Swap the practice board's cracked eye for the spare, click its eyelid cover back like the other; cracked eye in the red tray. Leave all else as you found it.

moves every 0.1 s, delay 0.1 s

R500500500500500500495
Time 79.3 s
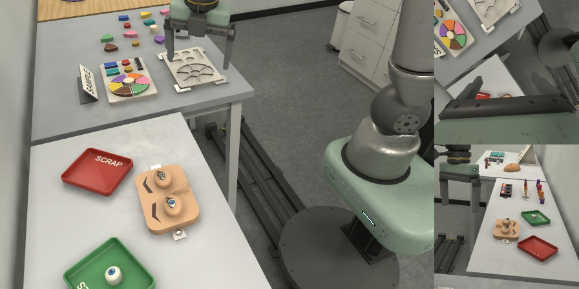C543 R489586409491599512599510487110e583512395

R499501497501495501500
R497502493504488503493
R496503487506481506500
R495504482507476507493
R494504479508474507500
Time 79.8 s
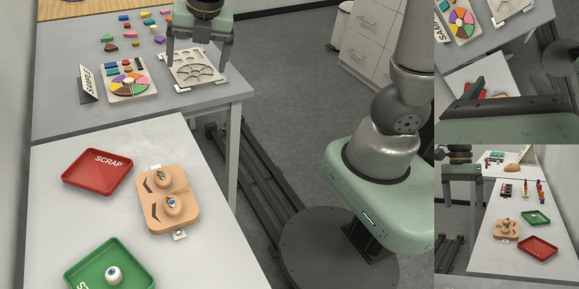C543 R487587403480597516597518515092e587511393

R493504477508473507493
R494504476507473508500
R494504474507473508493
R494504475508473508500
R494504475508473508493
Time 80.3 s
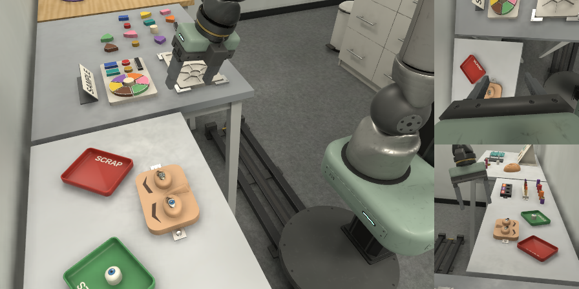C543 R483590390458590514572524565078e594510392

R495504475508474507500
R494504475508474507493
R494505474507473508500
R495506475507473508500
R496505482506481505500
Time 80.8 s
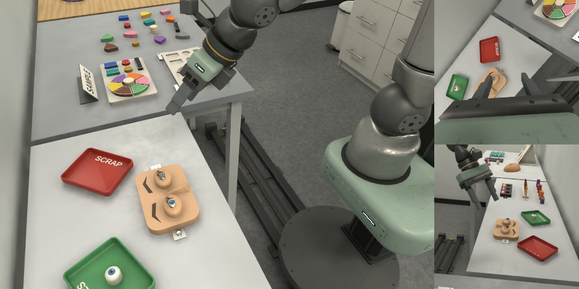C543 R480592375441581500526519595064e597510392

R498502492502492502500
hold
Re499500505
R500500500500500500500
hold
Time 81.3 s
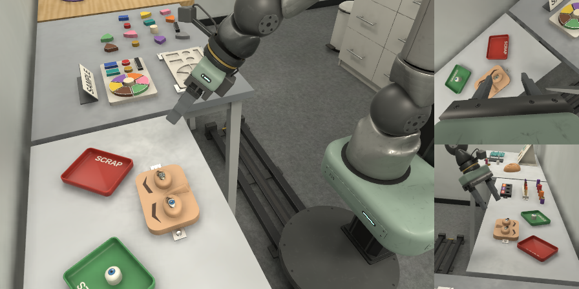C543 R480593373440580497519518597064e596510393

Re499500505
hold
hold
Re499500505
hold
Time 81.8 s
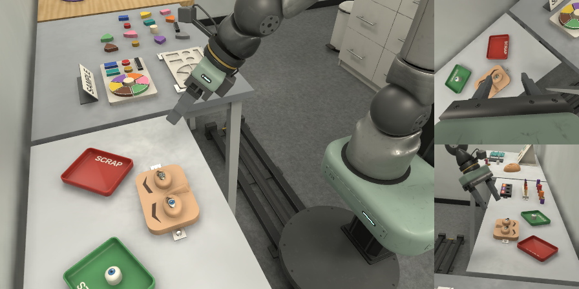C543 R480593373440580497519518597064e596510395

Re498500506
hold
Re498501506
hold
R500500500e498501506
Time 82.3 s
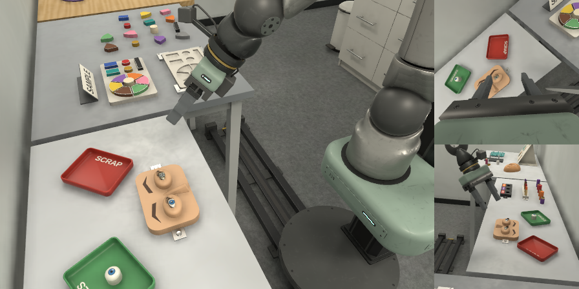C543 R480593373440580497519517597064e595510398

Re498500508
Re498500508
Re497501508
Re497501509
Re497501511
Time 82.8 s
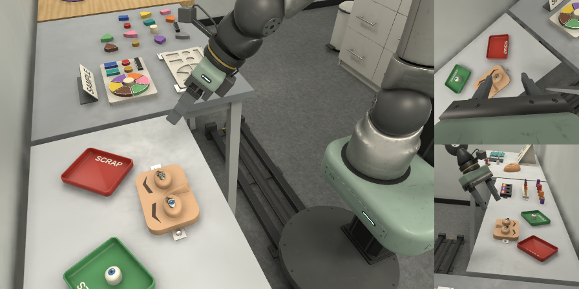C543 R480593373440580498519517597064e594511402

Re496502512
Re495503514
Re494503516
R499502496501496501495e493503515
R496506487504485504500e492502509
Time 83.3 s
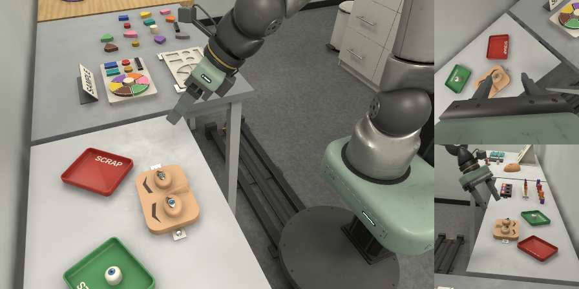C543 R480593373439579497517517597059e591512410

R494509479507476507500e491502505
R494512478508473508500e487503508
R494514482508474507500e483505512
R495514488506478506500e483506514
R496513493504485504500e486505511
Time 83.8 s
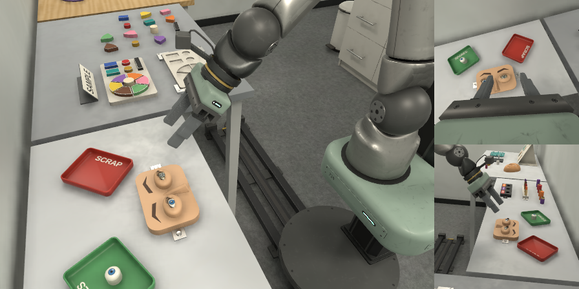C543 R476600363435573478470502595059e584514416

R496511497502493502500
R497507498
R499503500
hold
R500501500500500500500
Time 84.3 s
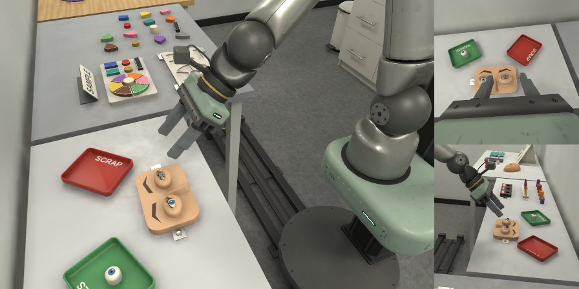C543 R475603362436572475464500593059e581515415

hold
hold
R498507498
R496513496
R495514494
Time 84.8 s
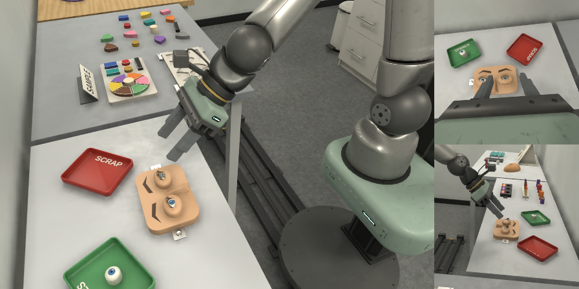C543 R474607361436572475463500593059e579514411

R495514496
R495515495e490500482
R496515495e491500482
R498514497e490502491
R498512498e487504504
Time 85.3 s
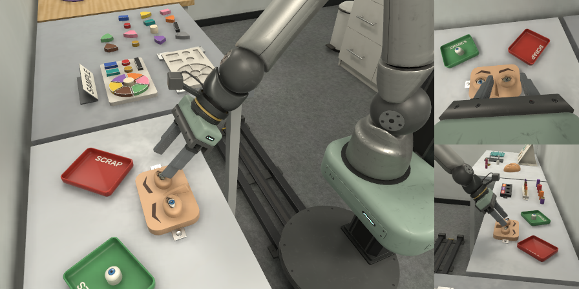C543 R472615358436572475463500593059e573514403

R496512499500500500500
R496511498
R497511499
R497512498
R497510499
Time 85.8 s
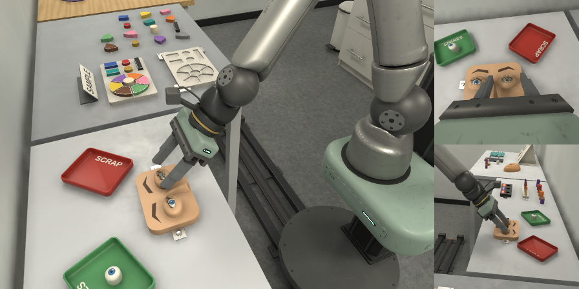C543 R470621358436572475463500593059e563519412

R499506499
hold
R500501500
R500501501500500500476
hold
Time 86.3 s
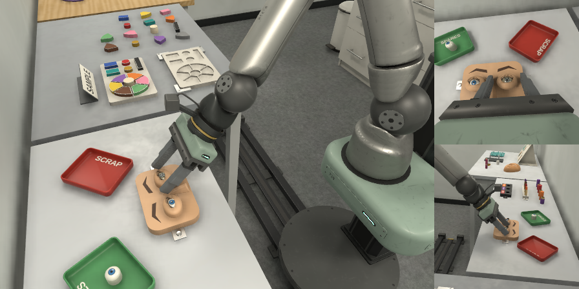C543 R470623358435572474463500593047e561521414

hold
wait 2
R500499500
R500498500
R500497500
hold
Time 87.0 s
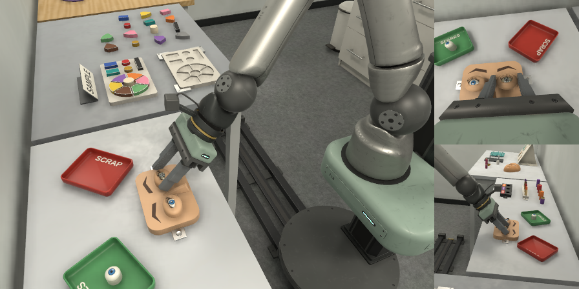C543 R470623358436572475463500593047e561520414

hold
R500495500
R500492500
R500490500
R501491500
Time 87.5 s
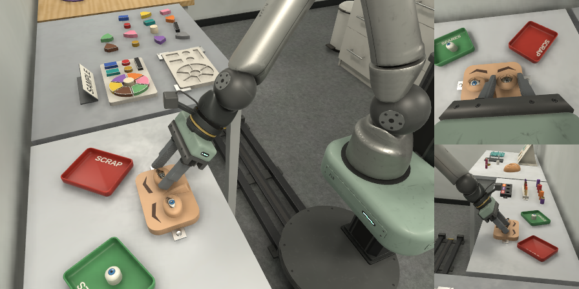C543 R470620357435572474463500593047e564519411

R500493501
R501489502
R501489509e517492486
R500490517e514496499
R499493524
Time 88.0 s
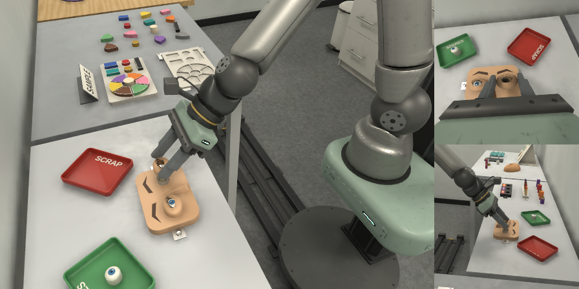C543 R470615362436572475463500593047e571515406

R500500535e506503528
R500508543e503505530
R500517538
R501522527
R501520513
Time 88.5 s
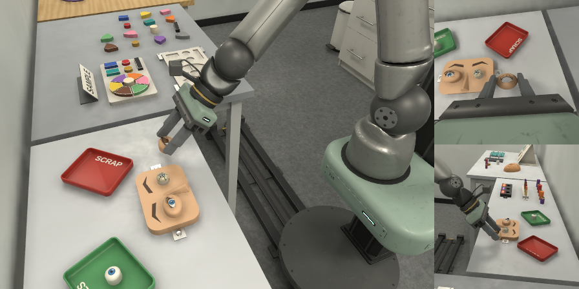C543 R470621380436572474463500593047e571516412

R500516504
R499512501
R500509501
R500505500e496502502
R500502499500500500512e498501505
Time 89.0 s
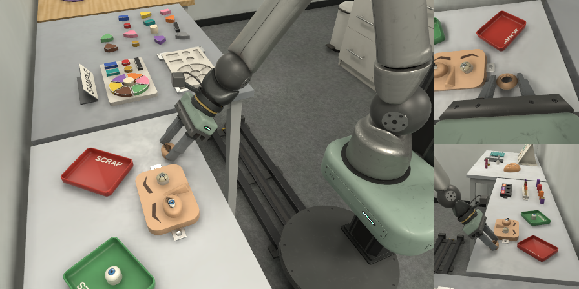C543 R470627381436572474463500593047e567517408

Re499501503
R500501500
hold
hold
hold
R500495500
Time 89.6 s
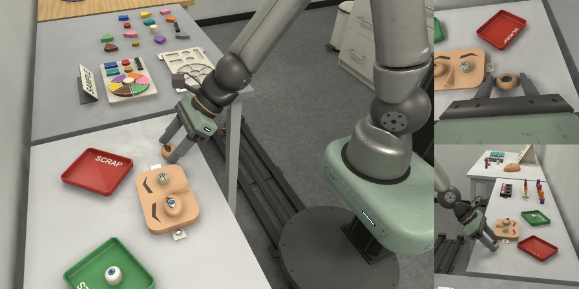C543 R470627382436572474463500593059e567517408

R500490500
R500485500
R500480497500500500494
R500476488
R500476477499500501490
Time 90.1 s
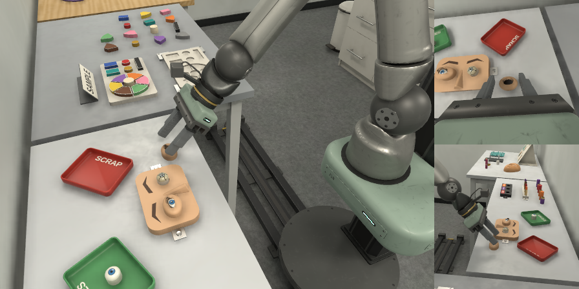C543 R470618379435572475463500593053e573517416

R500484471
R500492470500500501500
R499495470500500502495
R500498475
R501502485499500501500
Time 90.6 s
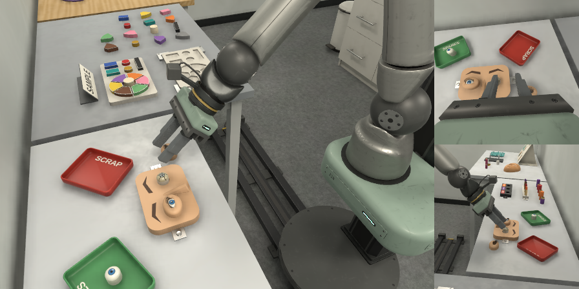C543 R470613364434570474463499593038e575514401

R500504491
R500504491
R500505492500500501500
R500506492500500501500e494502501
R501504491e489497503
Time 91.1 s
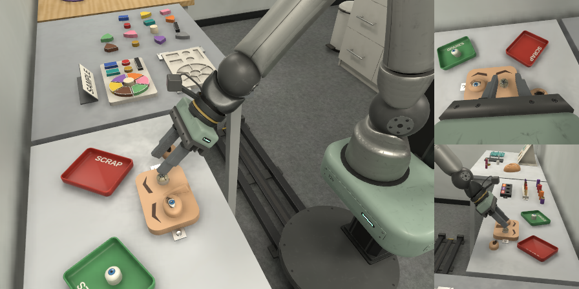C543 R470614359433569473463500593038e574515396

R499506497500500500500
hold
hold
hold
R500500500500500499500
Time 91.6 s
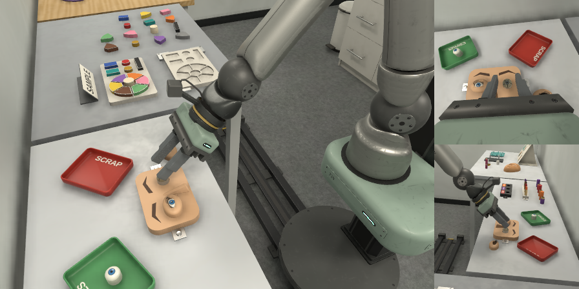C543 R470616358433569473463500593038e572514396

R500503500501500496500
R500506500502500494500
R500509499503500493500
R500511499503500494500
R499511500
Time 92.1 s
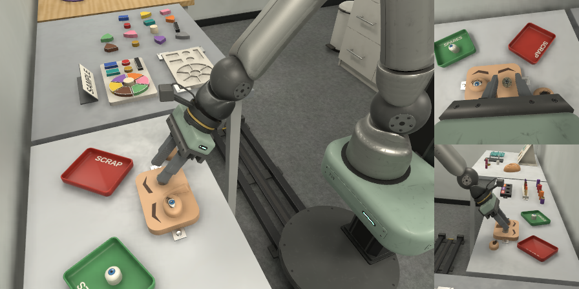C543 R470620358441577476463501593038e568515397

R499508501
R500506500
R501504499
hold
R500500500
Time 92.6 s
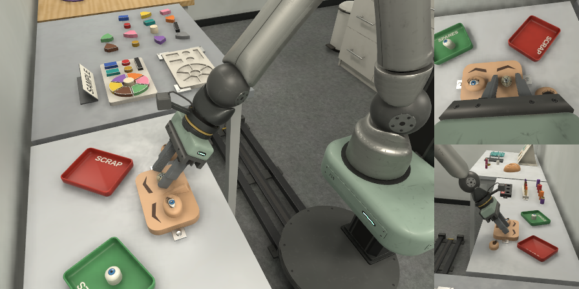C543 R470622358441577476463501593038e566516398

hold
R500500500500500500480
hold
hold
hold
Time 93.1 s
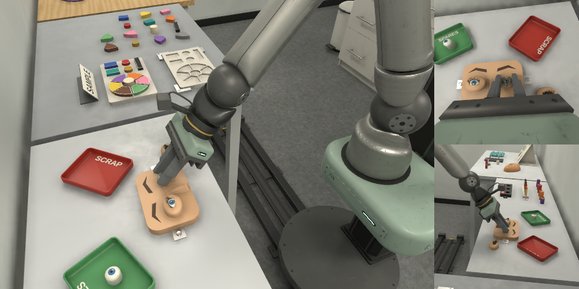C543 R470622358441577476463501593023e566516398

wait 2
R500497500
R500493500e503500509
R500488500e504500515
R498484500e504500518
R492480502500501500500e501502521
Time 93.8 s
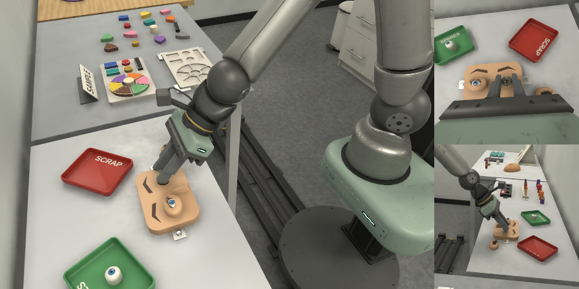C543 R470618358441577476463501593023e568516403

R483479504500502500500
R472484507500502500500
R463492508500503500500e472515520
R459499509500503500500e467518517
R459504509500503500500e467521514
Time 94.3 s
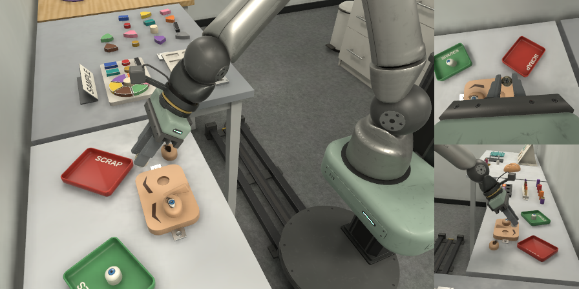C543 R455610361440577479467501594023e557522414

R461509509500503500500e467523512
R464514509500503501500e469524511
R474515506500502501500e475520508
R484514504500502500500e483513503
R492510502e491506499
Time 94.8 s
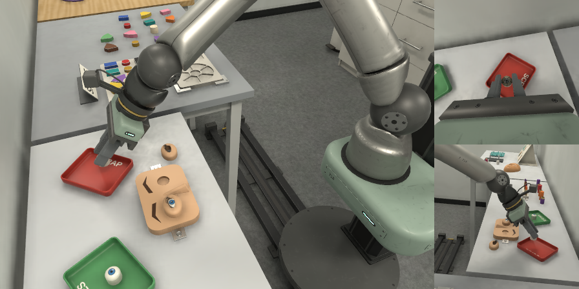C543 R437617366439577481471501596023e542534420

R498506501e497502498
Re500500499
hold
hold
R500505500e498502501
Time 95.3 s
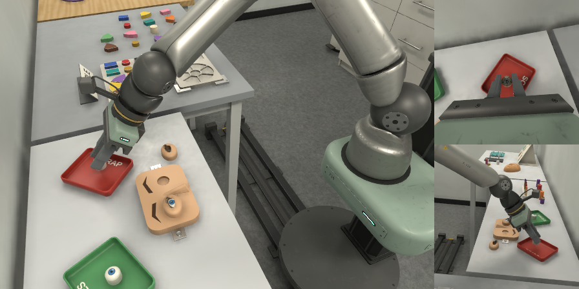C543 R436619366439577482472500596023e541534419

R500511500e495505502
R500511499e495505503
R500508499e496505503
R500506500e498503501
R500503500500500500515e499501500
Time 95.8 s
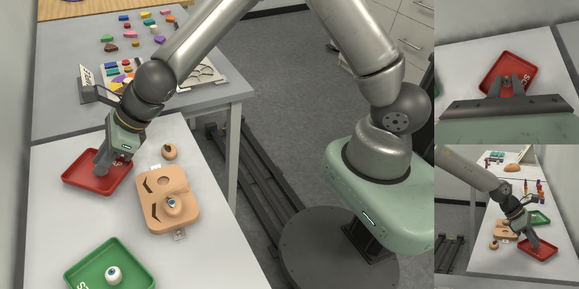C543 R436624366439577482472501596023e539537420

hold
R500501500
hold
hold
hold
R500494500
